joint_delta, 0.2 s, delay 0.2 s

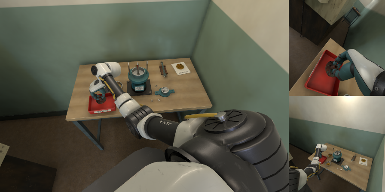R joints 36 -3 65 28 -81 -58, 582 -109 84, 0 0 -100, 50 87 0, 9, tips 15 35 123, 24 61 126, 6 57 124, -10 43 56, -22 42 50. Torso joints 418. Base. Head -36 54. Camera 55 -46 732, 47 -35 -81, -59 -81 0

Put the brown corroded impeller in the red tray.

R500501464504532482491t502520492i497485494m500494497r500500500l501499501 B500500500
